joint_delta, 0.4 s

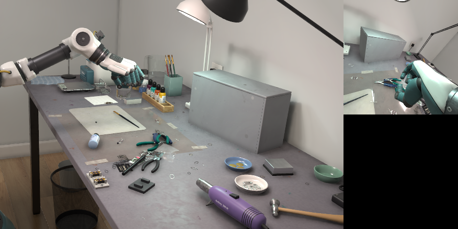R joints 27 23 91 0 -65 44, 609 -424 923, 36 4 -93, 74 -62 26, 7, tips 17 31 106, 18 63 108, 6 43 74, -10 41 66, -21 39 60. Torso joints 328. Base. Camera 87 -1683 1313, 45 83 -33, 89 -45 8

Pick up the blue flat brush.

R512470473525511403501t500500499i500500500m500500500r500500500l500500500
